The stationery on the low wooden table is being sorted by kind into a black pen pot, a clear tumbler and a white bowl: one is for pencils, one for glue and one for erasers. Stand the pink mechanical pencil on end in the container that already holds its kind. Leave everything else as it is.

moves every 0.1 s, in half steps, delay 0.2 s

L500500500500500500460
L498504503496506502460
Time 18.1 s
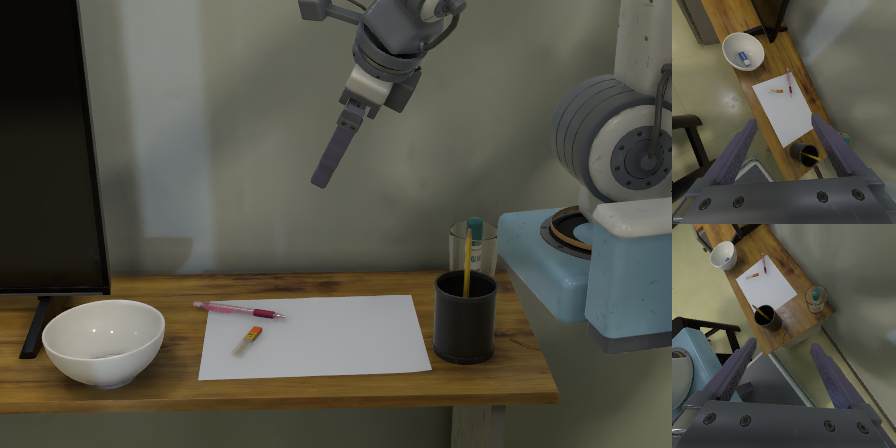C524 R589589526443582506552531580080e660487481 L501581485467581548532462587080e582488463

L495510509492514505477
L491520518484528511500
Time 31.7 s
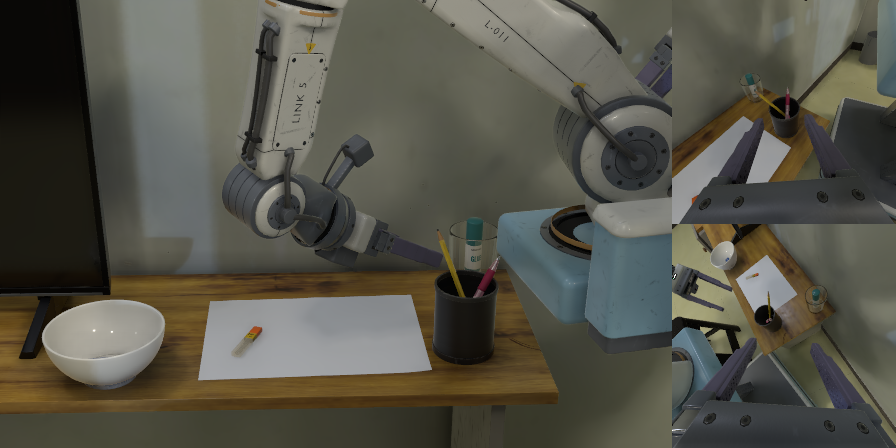C524 R589589526443582506552531580080e660487481 L526616498565550558567499426060e509515461

L500500500500500500495
L500502507496498500500
L504504516490496497495
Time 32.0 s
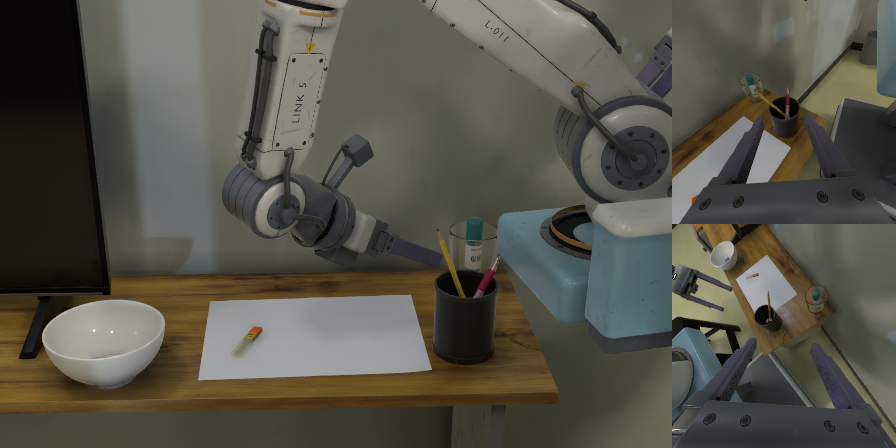C524 R589589526443582506552531580080e660487481 L526616498565550558567499426060e509515461

L506508529483494494500
L508510540476492490495
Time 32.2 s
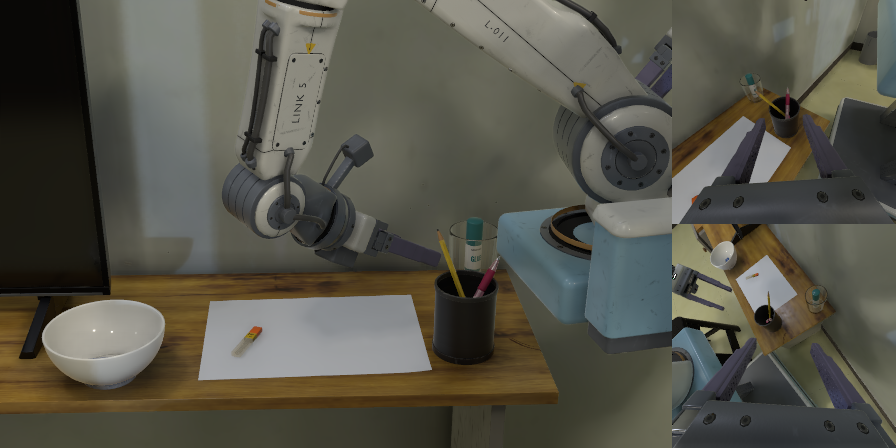C524 R589589526443582506552531580080e660487481 L526616498564550558567499426055e509515462

L509512550470488488500
L512514554465488488495
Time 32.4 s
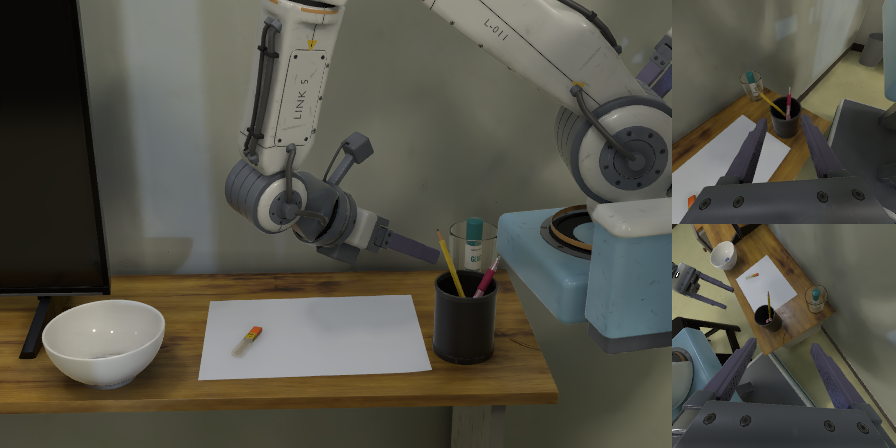C524 R589589526443582506552531580080e660487481 L526617501564552556568494427050e509514464

L513516555465486488500
L515516556465486488495
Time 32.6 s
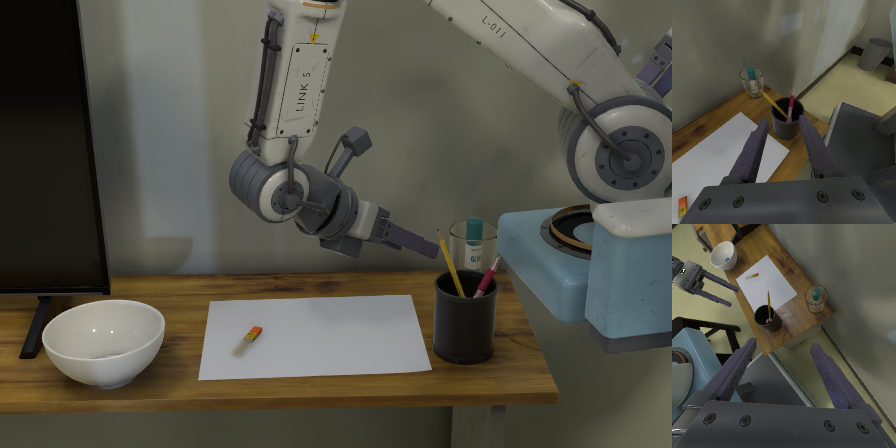C524 R589589526443582506552531580080e660487481 L527618505565554553570485430045e510514468

L518518555465486488500
L519520554465486488495
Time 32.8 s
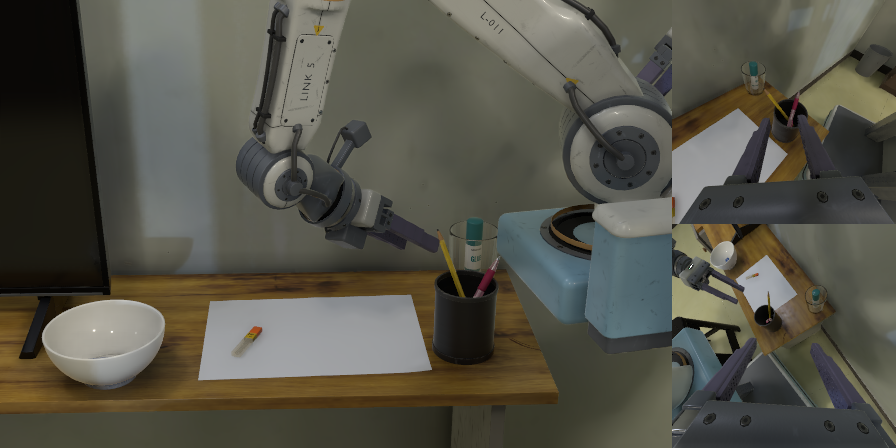C524 R589589526443582506552531580080e660487481 L528619510565558550572475435040e511513473

L520522547468488487500
L519520538471490490500
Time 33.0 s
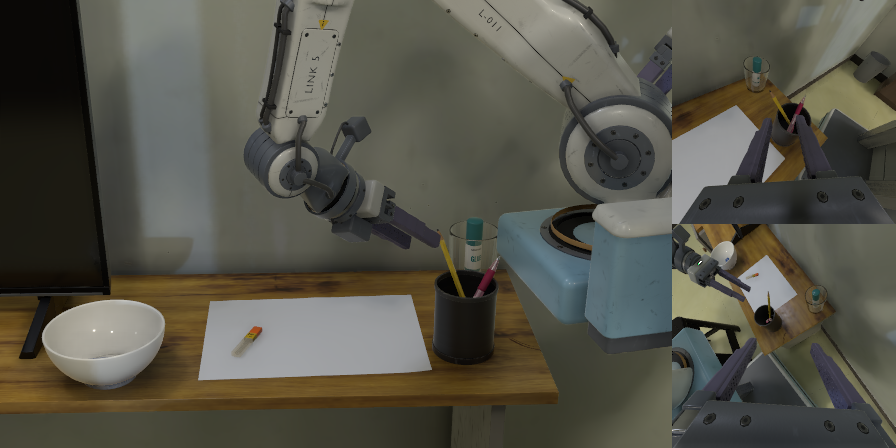C524 R589589526443582506552531580080e660487481 L530621515565561546573466441035e513513478

L517518527479492492500
L513512517484494495500
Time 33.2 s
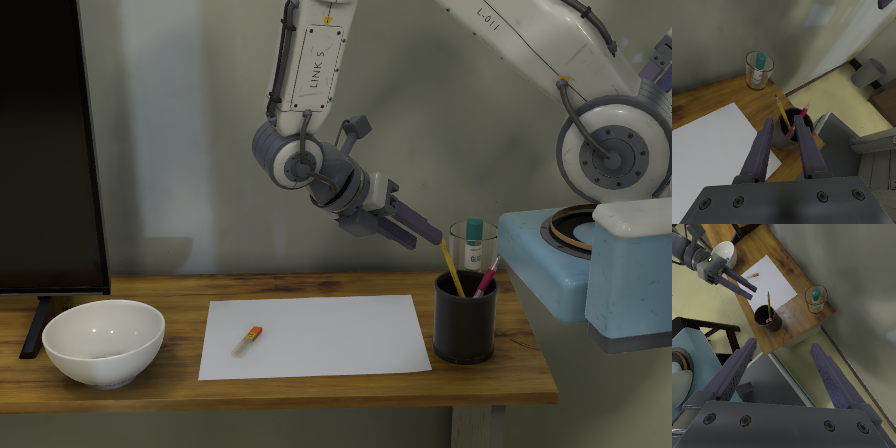C524 R589589526443582506552531580080e660487481 L531623519566563542574457448030e513514483

L507508507
hold
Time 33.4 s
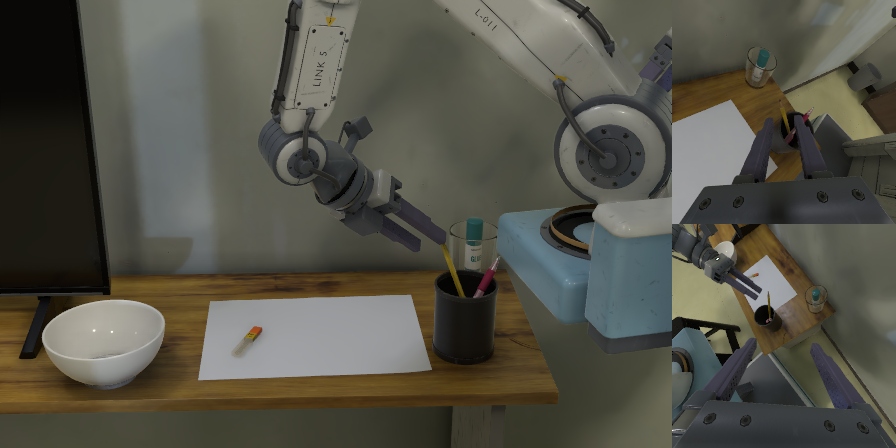C524 R589589526443582506552531580080e660487481 L533624522567564539574451454030e514515487

hold
L500500500
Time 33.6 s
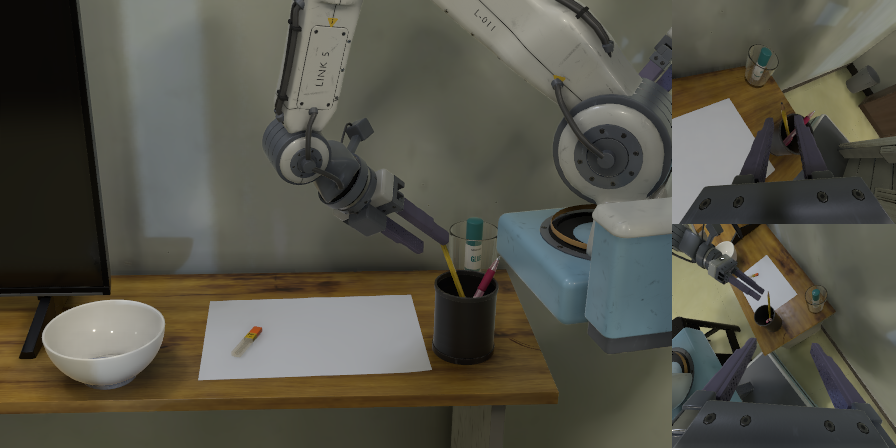C524 R589589526443582506552531580080e660487481 L534625523567564537574449456030e514515488

hold
L502500501500500500497
L510508506498498499500
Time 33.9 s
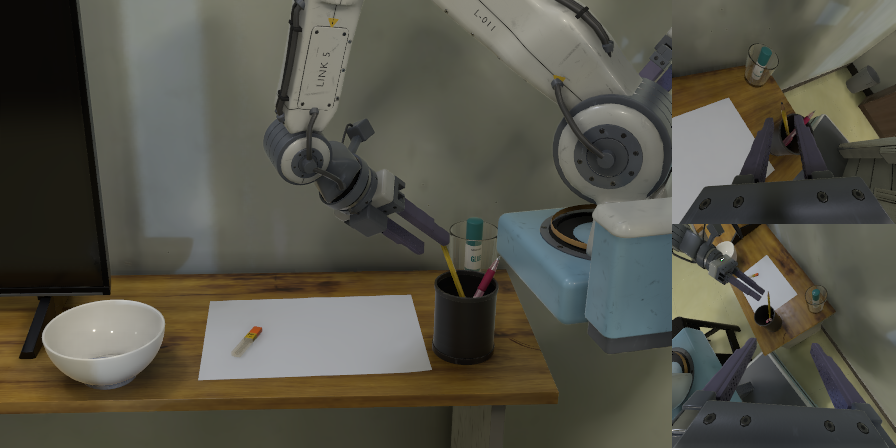C524 R589589526443582506552531580080e660487481 L534625523567564537574448457030e514515488

L520516512497498498497
L527522517497496498500
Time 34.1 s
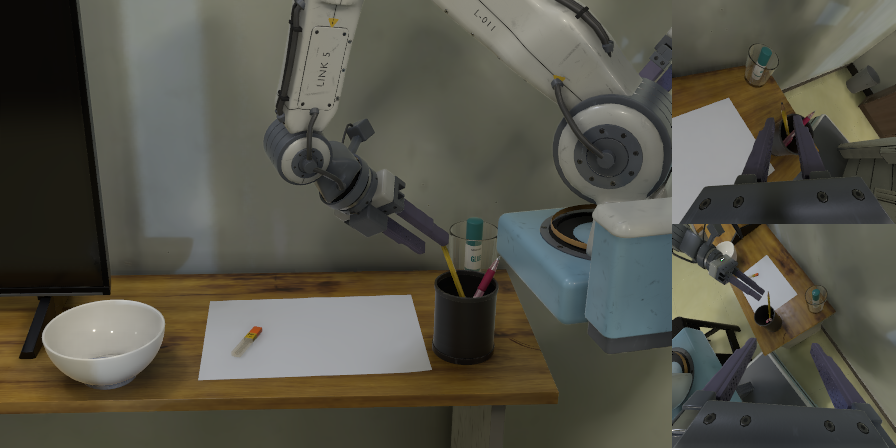C524 R589589526443582506552531580080e660487481 L534626523567564537574448457027e514515488

L527522517
L522520514
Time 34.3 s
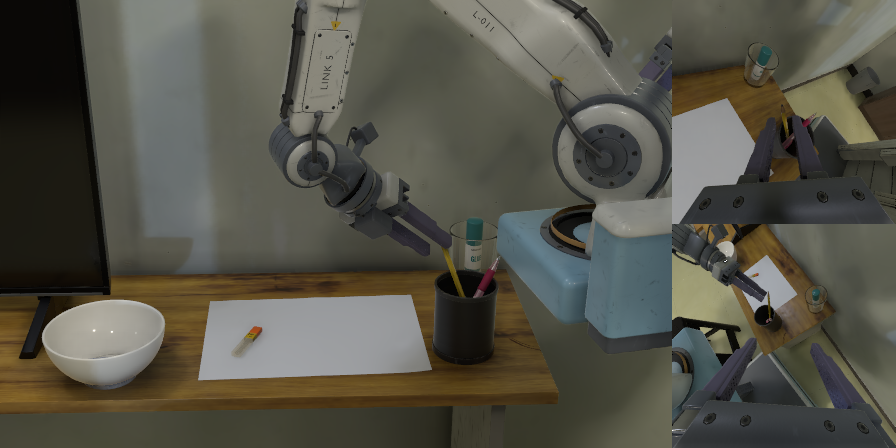C524 R589589526443582506552531580080e660487481 L536627524567564537574447458024e514516490

L517516510
hold
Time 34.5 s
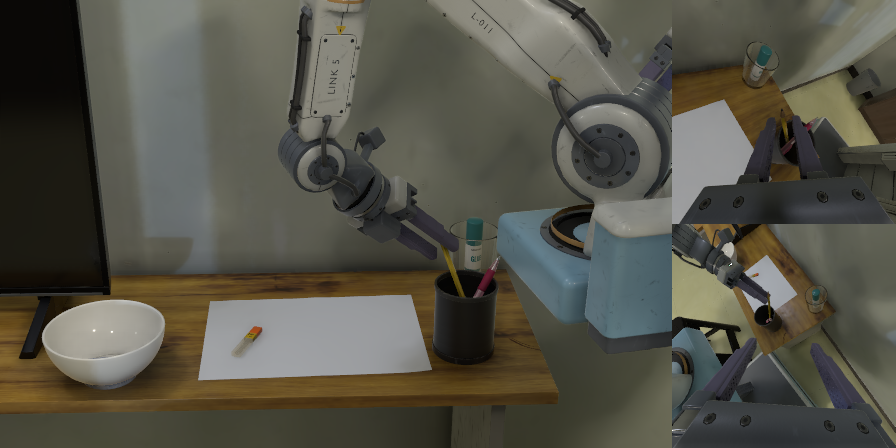C524 R589589526443582506552531580080e660487481 L538629526567564537574447459024e514517492

hold
hold
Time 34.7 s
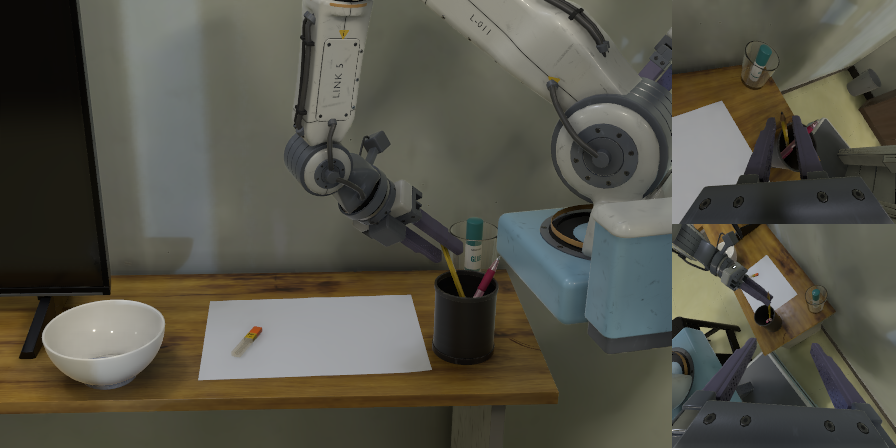C524 R589589526443582506552531580080e660487481 L540631527567564537574447459024e514518493

L500500500501500498497
hold
L500500500500500500497
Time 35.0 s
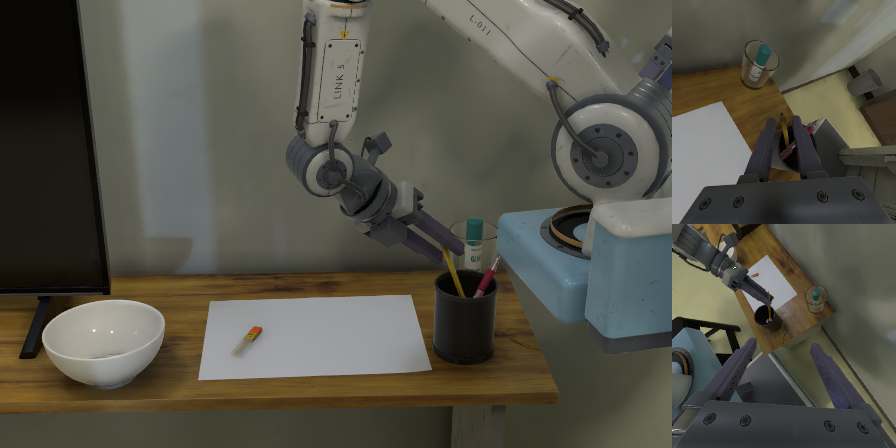C524 R589589526443582506552531580080e660487481 L540631527567564538574447459024e514519494

hold
L500500500500500500497
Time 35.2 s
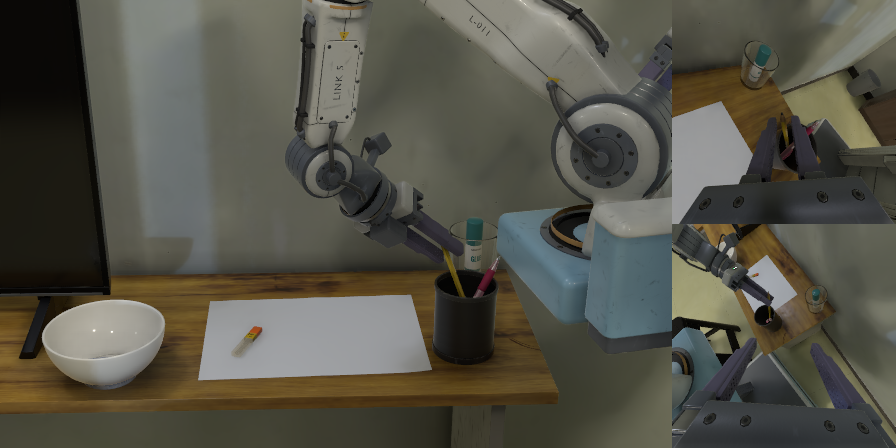C524 R589589526443582506552531580080e660487481 L540631527567564538574447459021e514519494

hold
L500500500500500500497
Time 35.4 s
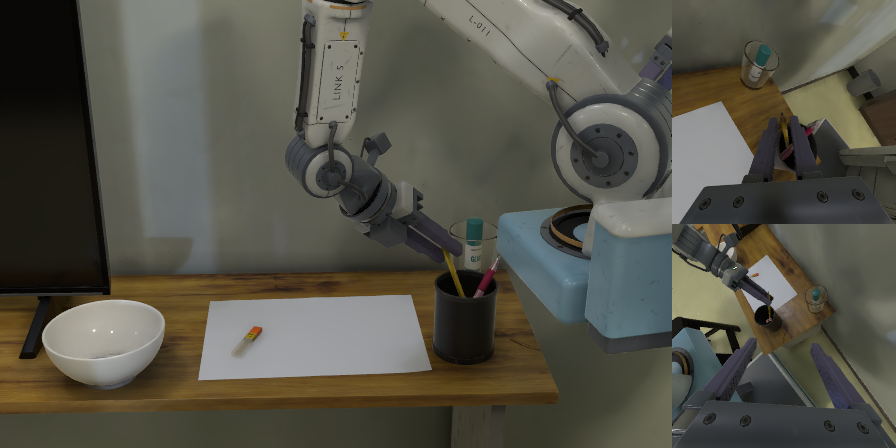C524 R589589526443582506552531580080e660487481 L540631527567564538574447459018e514519494

hold
L500500500500500500497
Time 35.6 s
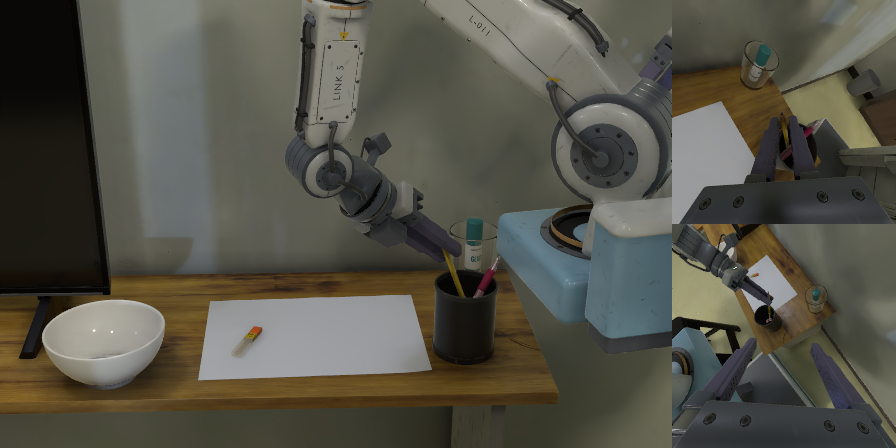C524 R589589526443582506552531580080e660487481 L540631527567564538574447459015e514519494

hold
L500500500500500500497
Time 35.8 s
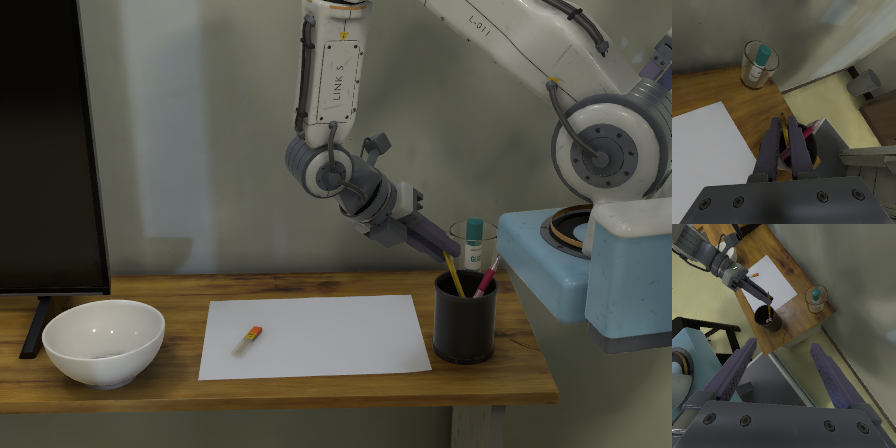C524 R589589526443582506552531580080e660487481 L540631527567564538574447459012e514519494

hold
L500498500
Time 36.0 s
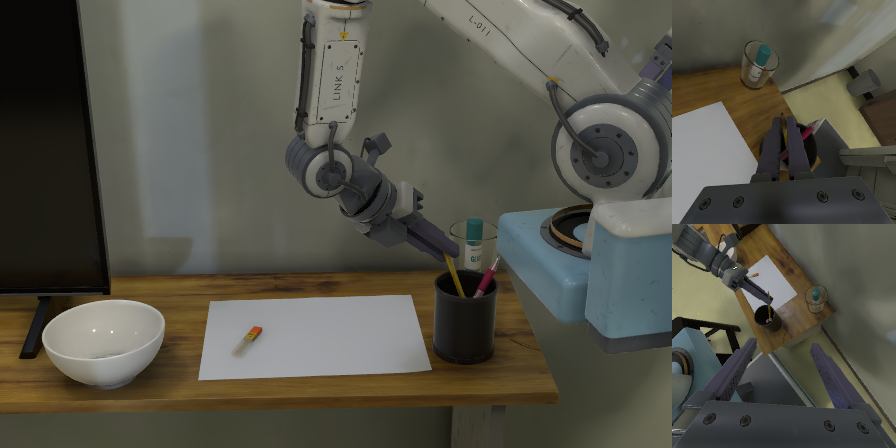C524 R589589526443582506552531580080e660487481 L540631527567564538574447459008e514519494

L500496500503500502500
L499490502507500507500
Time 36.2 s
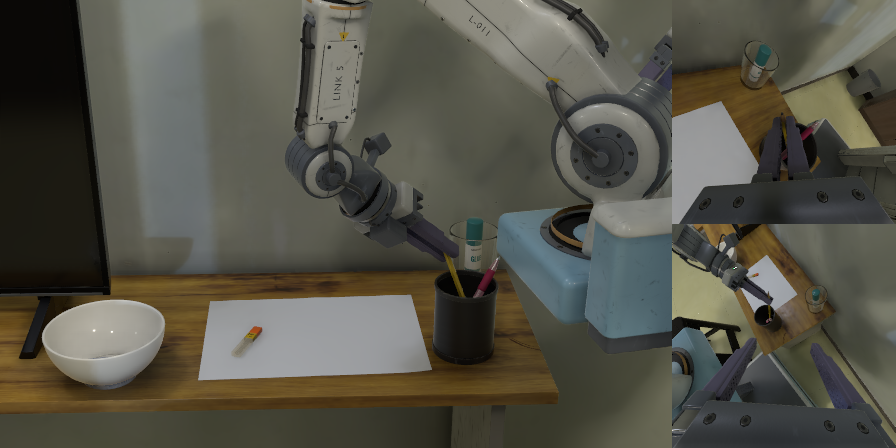C524 R589589526443582506552531580080e660487481 L540631527567564538574447459006e514519494

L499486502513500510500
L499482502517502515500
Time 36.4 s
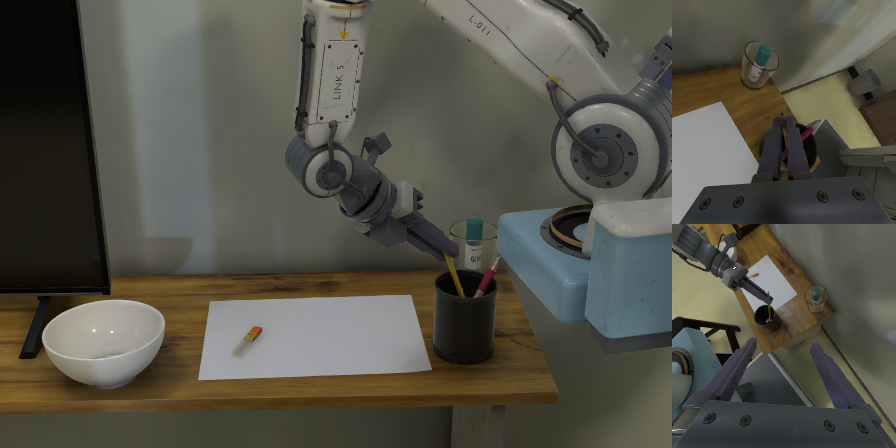C524 R589589526443582506552531580080e660487481 L540631527567564538574447459006e514519494

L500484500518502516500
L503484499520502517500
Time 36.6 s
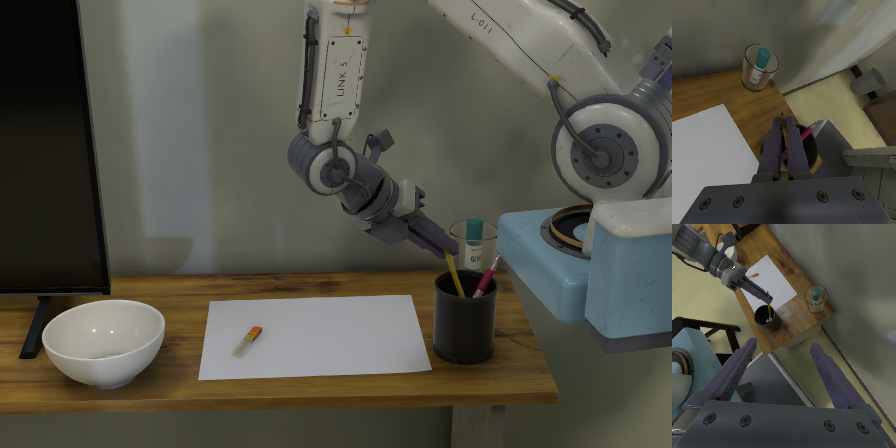C524 R589589526443582506552531580080e660487481 L540630527565565540576451457006e515517493

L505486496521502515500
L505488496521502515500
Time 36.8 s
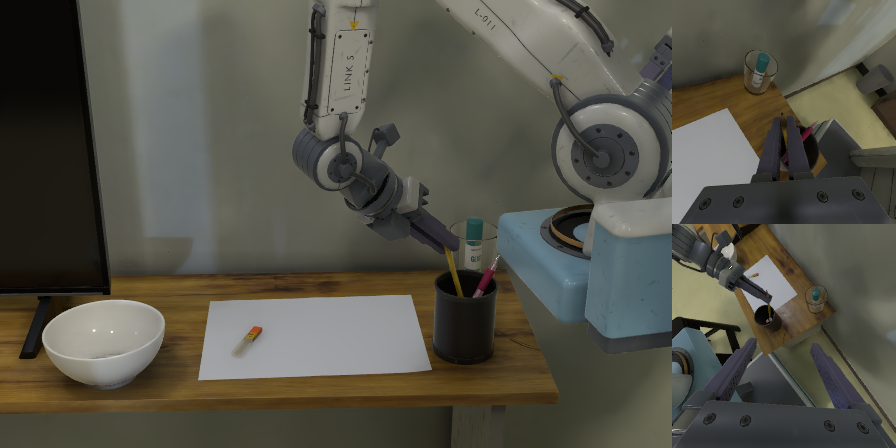C524 R589589526443582506552531580080e660487481 L540628527562566543578457454007e516515491

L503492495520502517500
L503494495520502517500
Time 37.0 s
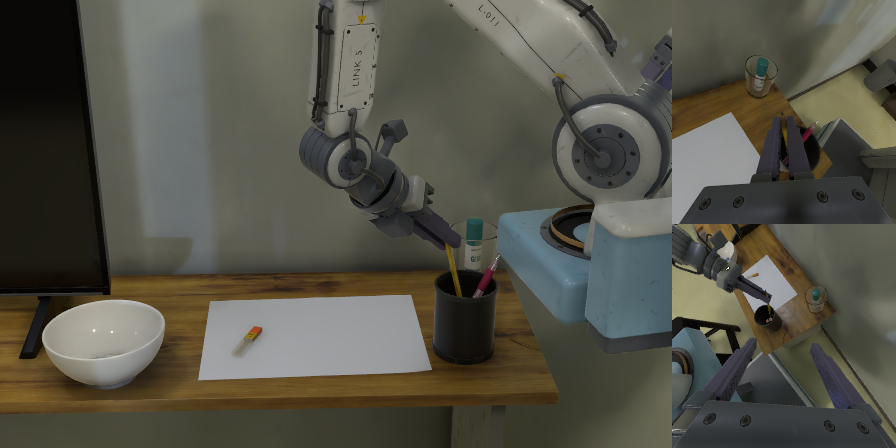C524 R589589526443582506552531580080e660487481 L540627527559566547579464451007e517513489

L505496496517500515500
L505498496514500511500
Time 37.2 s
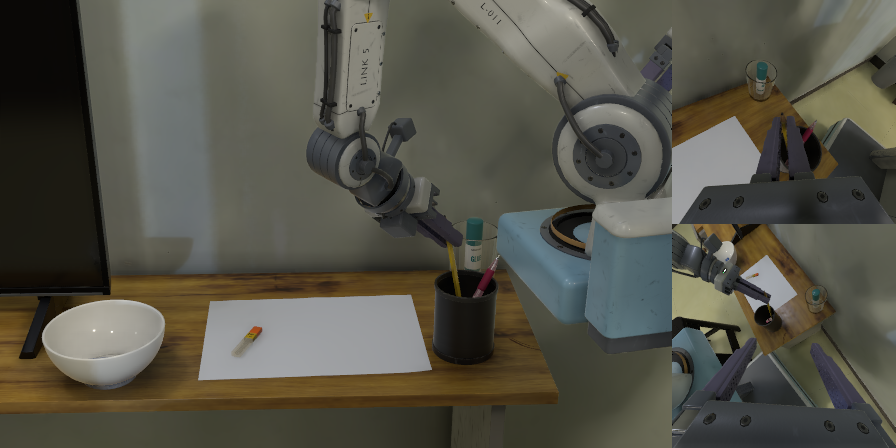C524 R589589526443582506552531580080e660487481 L541626527556565551581471449008e517512488

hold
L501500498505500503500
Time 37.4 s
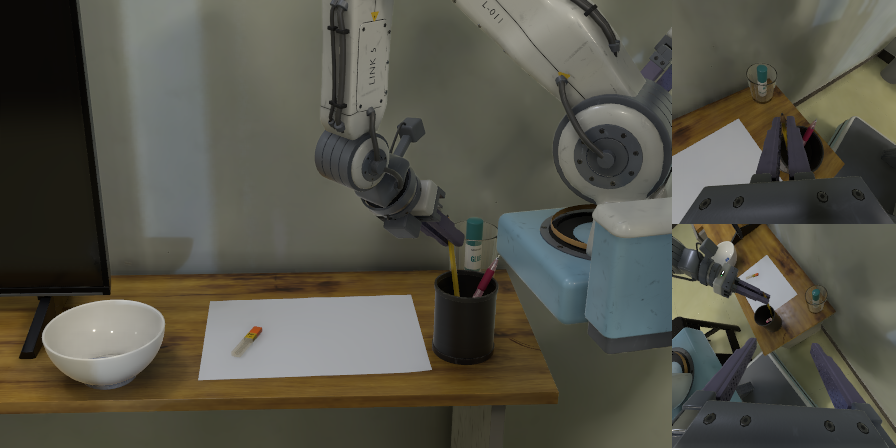C524 R589589526443582506552531580080e660487481 L541626526553565555582479447008e517511487

hold
hold
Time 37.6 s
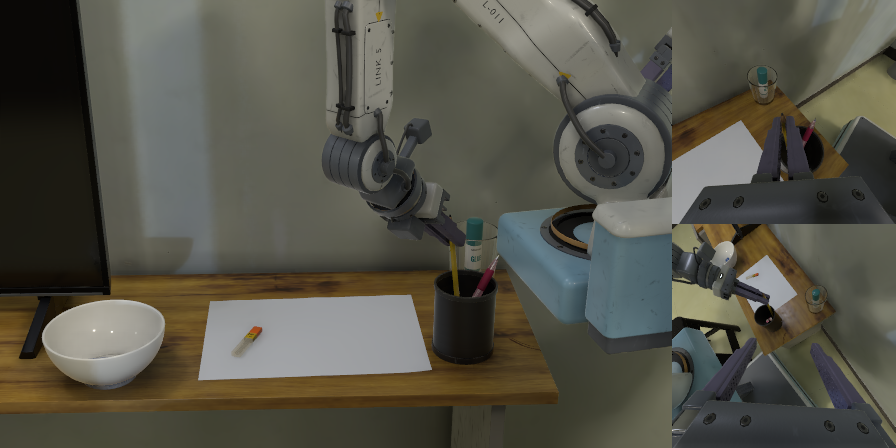C524 R589589526443582506552531580080e660487481 L541625526551564557582482446006e517511486

hold
L499502502
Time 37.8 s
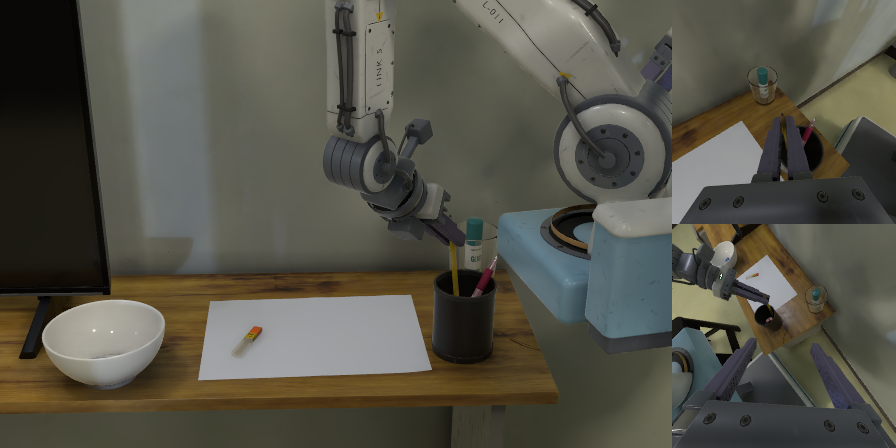C524 R589589526443582506552531580080e660487481 L541625526551564558583483446006e517511486

L500504504498502499518
hold
L501502503498500499500
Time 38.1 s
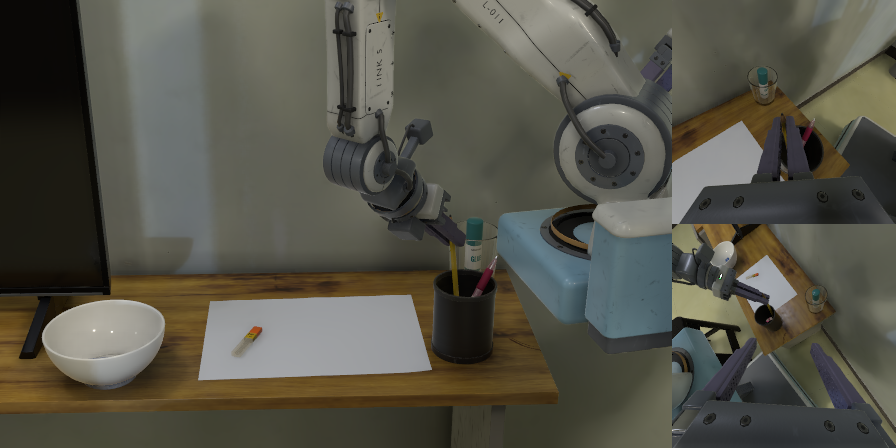C524 R589589526443582506552531580080e660487481 L541625526551564558583483446006e517511486

hold
L498498499
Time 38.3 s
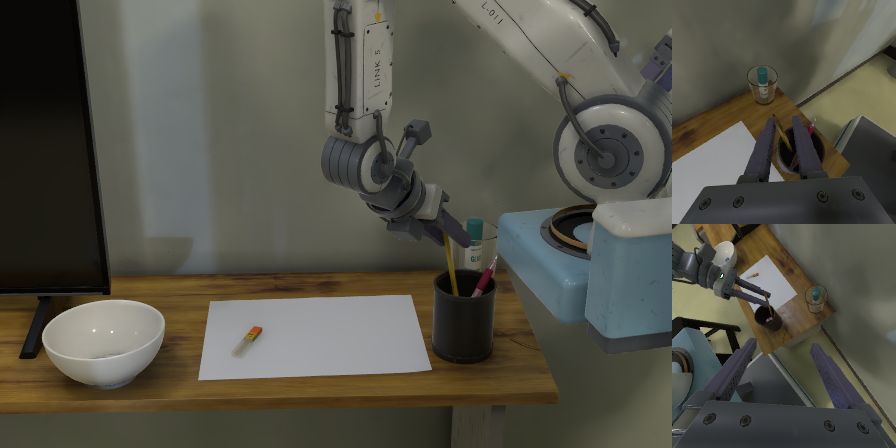C524 R589589526443582506552531580080e660487481 L541626526551564557582482446024e517512486

L491490492
L483480482499502502500
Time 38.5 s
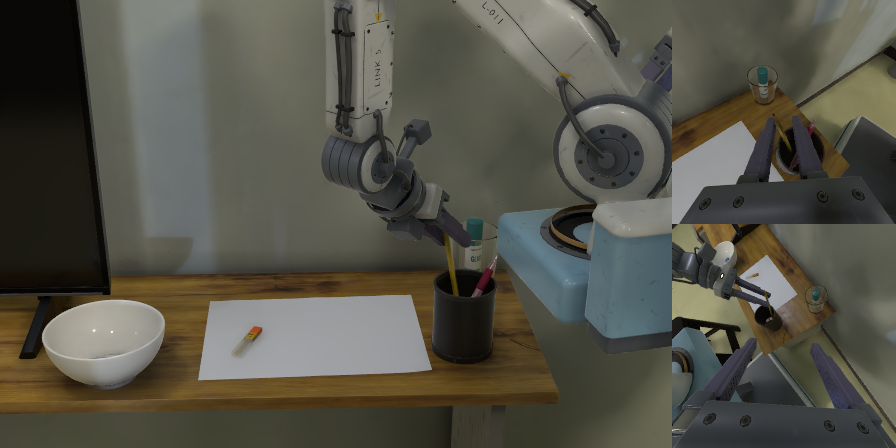C524 R589589526443582506552531580080e660487481 L541626526551565557582482446024e517512486

L476468471501506503500
L474464466501512505500
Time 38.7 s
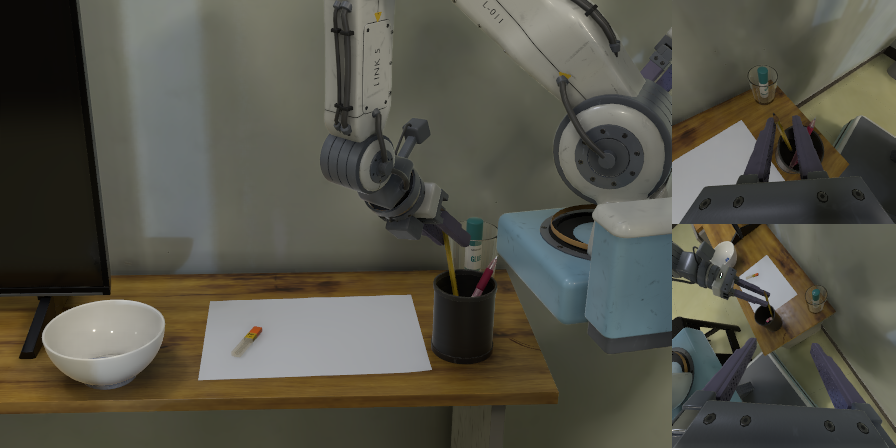C524 R589589526443582506552531580080e660487481 L540625525551565557582482446024e517511486

L480468464502518508500
L487476464503522511500
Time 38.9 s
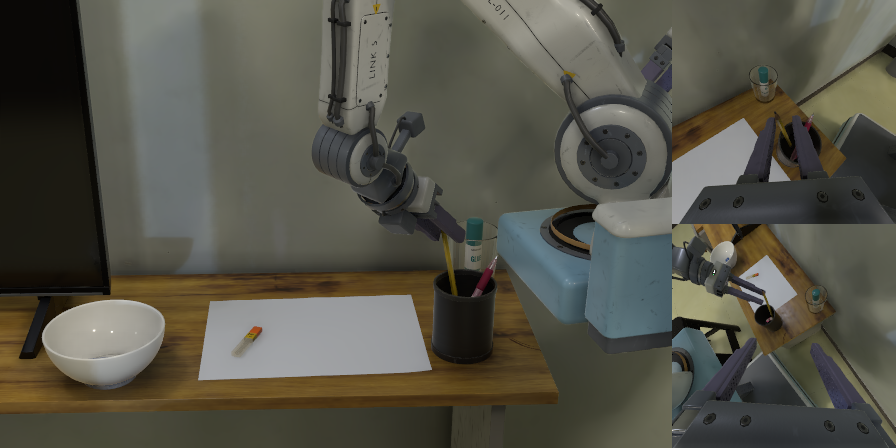C524 R589589526443582506552531580080e660487481 L538622523552565556581483444024e518509483

L499486464504524512500
L507494465504524512500
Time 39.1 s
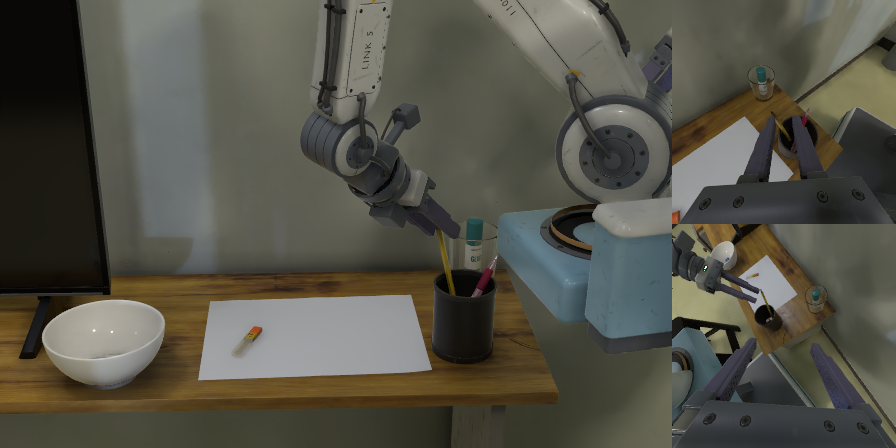C524 R589589526443582506552531580080e660487481 L536619520553566553579486440024e520507480

L518504471504524512500
L525512478502524513500
